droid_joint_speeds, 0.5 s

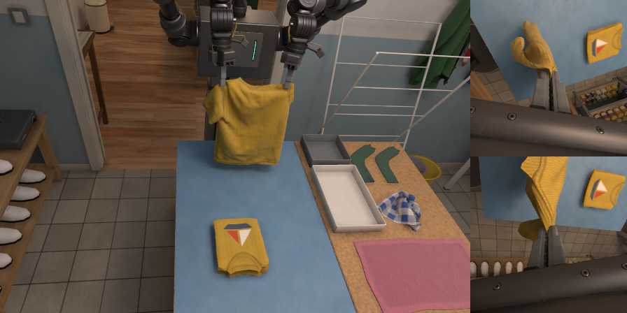R joints 144 16 -114 102 -66 37 63, 503 -110 1278, 21 6 -98, 89 41 21, 2. L joints 141 20 -111 102 -71 35 57, 507 136 1279, 21 -7 -98, 87 -44 22, 2. Torso joints 780. Base. Camera 1523 -246 1889, -71 16 -68, 11 99 11

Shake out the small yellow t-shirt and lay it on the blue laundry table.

[-0.02, -0.03, 0.01, -0.04, 0.01, 0.01, -0.03, 0.97, 0.00, 0.04, 0.00, 0.03, -0.01, -0.01, 0.02, 0.99, 0.000, 0.002, 0.000, -0.004]
